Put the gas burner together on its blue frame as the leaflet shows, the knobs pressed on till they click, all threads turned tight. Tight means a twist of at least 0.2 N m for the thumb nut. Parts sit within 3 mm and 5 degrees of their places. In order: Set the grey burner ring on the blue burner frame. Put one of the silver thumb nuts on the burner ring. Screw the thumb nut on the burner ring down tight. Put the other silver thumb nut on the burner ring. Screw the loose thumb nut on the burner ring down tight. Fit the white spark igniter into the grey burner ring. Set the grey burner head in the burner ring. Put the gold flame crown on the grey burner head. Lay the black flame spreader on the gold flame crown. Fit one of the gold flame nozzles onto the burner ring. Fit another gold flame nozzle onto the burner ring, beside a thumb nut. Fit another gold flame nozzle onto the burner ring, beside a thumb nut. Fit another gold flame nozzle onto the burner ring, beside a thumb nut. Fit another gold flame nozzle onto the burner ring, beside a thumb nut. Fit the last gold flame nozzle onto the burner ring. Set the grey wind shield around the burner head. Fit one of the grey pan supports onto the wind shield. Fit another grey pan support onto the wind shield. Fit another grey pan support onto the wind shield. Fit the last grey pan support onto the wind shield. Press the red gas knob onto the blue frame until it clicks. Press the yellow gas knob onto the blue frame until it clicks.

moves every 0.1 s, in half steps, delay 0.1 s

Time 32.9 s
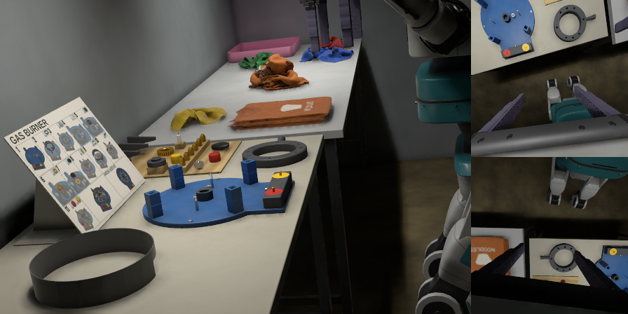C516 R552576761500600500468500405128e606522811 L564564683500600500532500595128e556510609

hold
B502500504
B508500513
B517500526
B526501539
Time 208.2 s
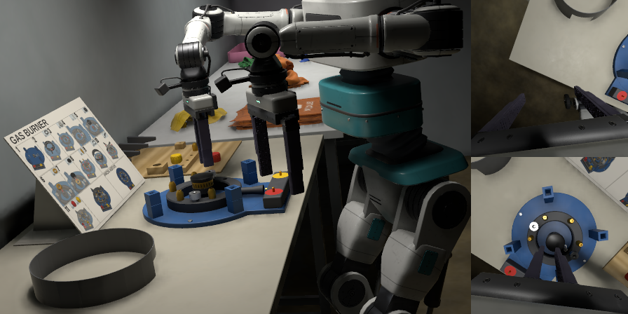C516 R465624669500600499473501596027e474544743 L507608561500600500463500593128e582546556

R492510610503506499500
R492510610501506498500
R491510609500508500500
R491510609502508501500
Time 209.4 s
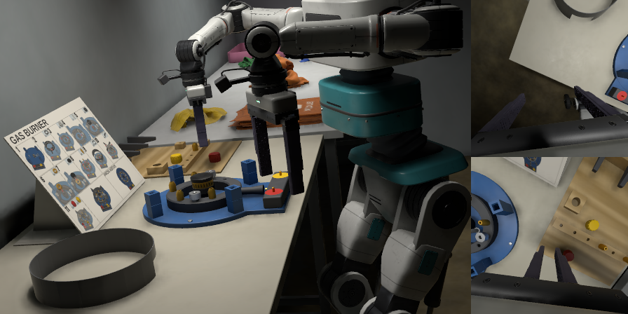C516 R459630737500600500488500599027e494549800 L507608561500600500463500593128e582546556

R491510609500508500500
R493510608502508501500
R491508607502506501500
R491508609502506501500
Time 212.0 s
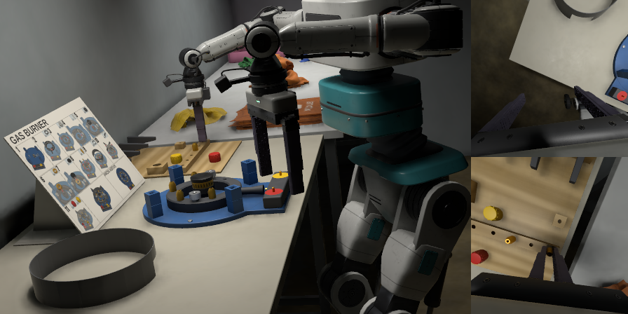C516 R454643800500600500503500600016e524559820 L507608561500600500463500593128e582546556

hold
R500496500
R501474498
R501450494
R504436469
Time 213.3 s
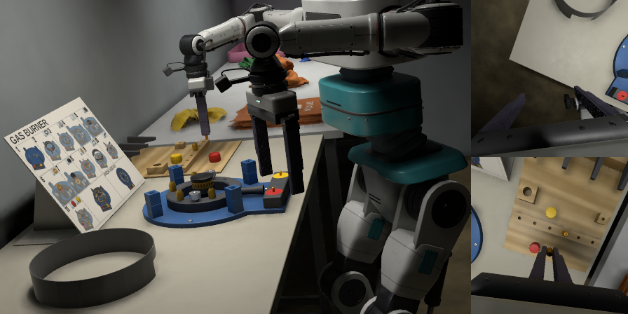C516 R460629758500600501503499600016e510554814 L507608561500600500463500593128e582545556

R520504391e436478456
R518504390
R516502392
R518504392
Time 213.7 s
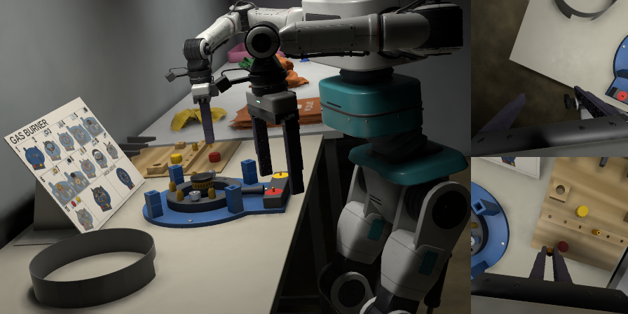C516 R464630738500600501503499600016e499550805 L507608561500600500463500593128e582546556

R518504392
R518502392
R516502392e446488412
R516504392e452488408
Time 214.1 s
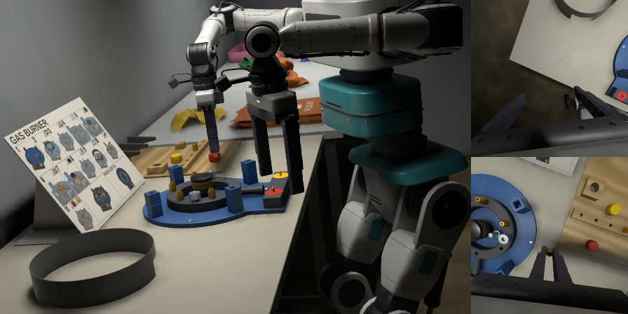C516 R468631714500600501503499600016e485548788 L507608561500600500463500593128e582546556

R516504392e459492402
R517504394
R515502398
R514502417
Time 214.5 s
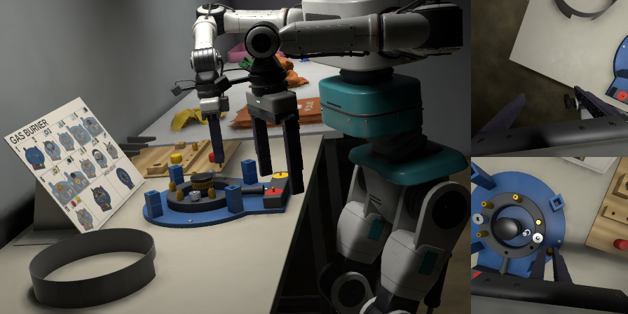C516 R472632691500600501503499600016e476546766 L507608561500600500463500593128e582546556

R510502441
R504500471
R501500492
hold
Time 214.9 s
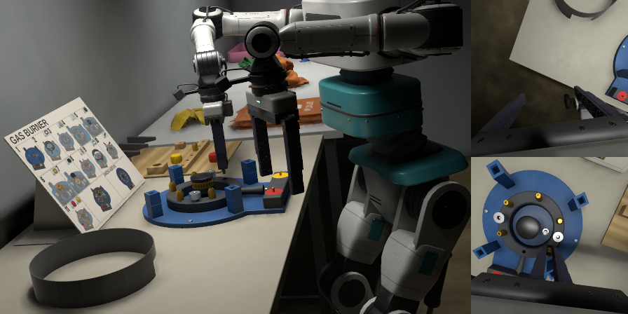C516 R474632680500600500503500600016e474547753 L507608561500600500464500593128e582546556

hold
hold
R499510502
R498520504
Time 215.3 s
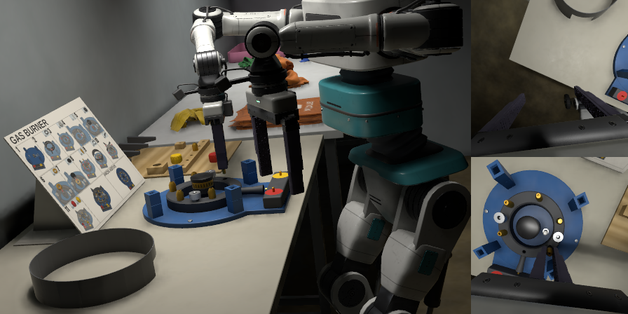C516 R474632680500600500503500600016e474547753 L507608561500600500463500593128e582546556

R499524502498500499500
R498520499
R500520500
R500520500
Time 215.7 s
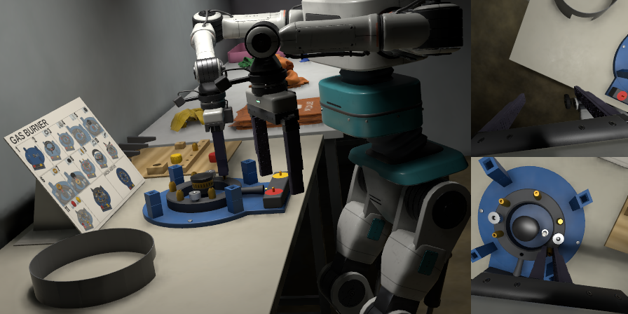C516 R474637680500600499503501600016e474550754 L507608561500600500463500593128e582546556

R500512500
hold
hold
R500502500500500500511
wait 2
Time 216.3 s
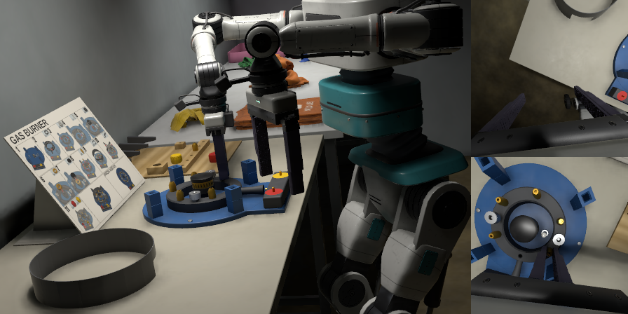C516 R474639680500600499503501600016e473551753 L507608561500600500463500593128e582546556

hold
hold
hold
R500486500
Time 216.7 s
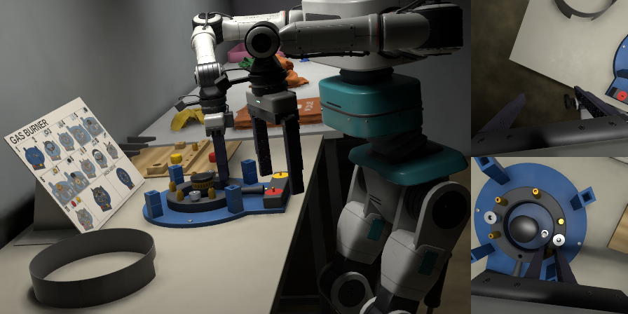C516 R474639680500600499503501600027e473551753 L507608561500600500463500593128e582546556

R500460500
R494442519500496500500
R487438551500492500500
R481452581500488500503
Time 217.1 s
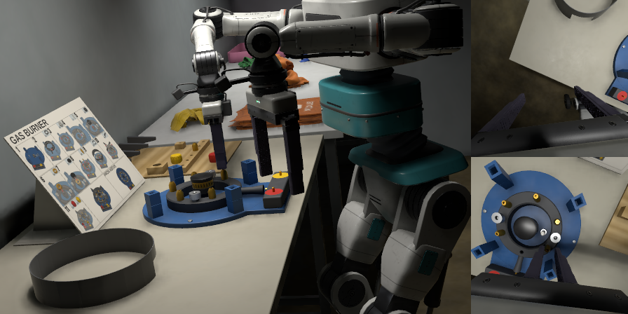C516 R473630683500600499501501600027e474548756 L507608561500600500463500593128e582546556

R476476598501484498500e525486589
R472496606503484499500
R472506607502484501500
R473512608502482501503
